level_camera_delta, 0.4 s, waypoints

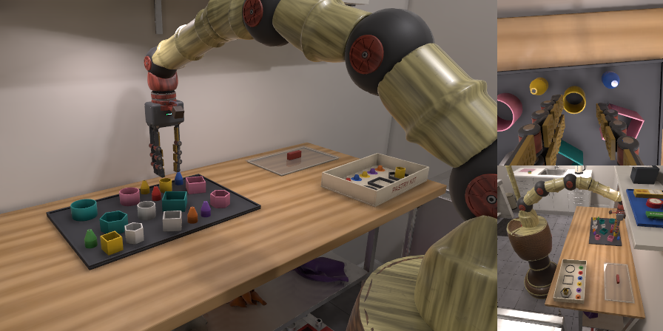R -214 368 1023, 1 100 0, 78 -1 62, 40. Base. Camera 446, 1 33 94, 100 -2 0

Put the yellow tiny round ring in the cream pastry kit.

R492506499500500501500 B500500500
